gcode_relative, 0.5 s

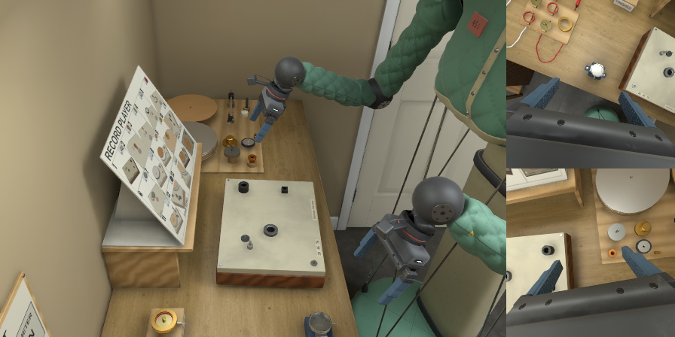R 614 -298 1026, 43 -4 -90, -9 -100 0, 110. L 515 336 1068, 41 0 -91, 0 -100 0, 110. Base. Camera 903 844 1790, -19 -76 -62, -98 21 4

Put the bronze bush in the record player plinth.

T1 G91 G1 X-4.2 Y1.2 Z2.9 A0.1 B-0.1 C0.0 S110.0
T2 G91 G1 X-4.4 Y1.2 Z1.8 A0.1 B-0.1 C0.0 S110.0
M100 (base) 15.6 -14.1 -4.5
